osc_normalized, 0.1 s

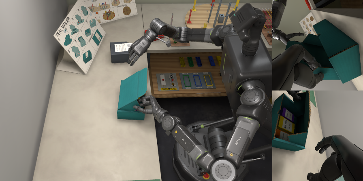R 558 -176 922, 42 -8 -90, 51 85 17, 61, tips 15 9 124, 24 85 125, 7 84 125, -10 40 66, -21 39 60. L 543 94 867, 95 -24 -22, 25 97 -1, 0, tips 14 -34 123, 20 -47 124, 5 -49 122, -10 -43 56, -22 -42 51. Base. Camera 572 926 1922, -2 -66 -75, -100 0 2

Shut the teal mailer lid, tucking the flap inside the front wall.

[0.024, 0.008, 0.024, 0.053, 0.068, -0.071, -0.28, 0.000, 0.000, 0.000, 0.000, 0.000, 0.000, 0.000, 0.000, 0.000, 0.000, 0.000, 0.000, 0.000, 0.000, 0.000, 0.000, 0.000, 0.000, 0.000, 0.000, 0.000, 1.00, 0.000, 0.000, 0.000, 0.000, 0.000, 0.000, 0.000, 0.000, 0.000, 0.000, 0.000, 0.000, 0.000, 0.000, 0.000, 0.000, 0.000, 0.000]
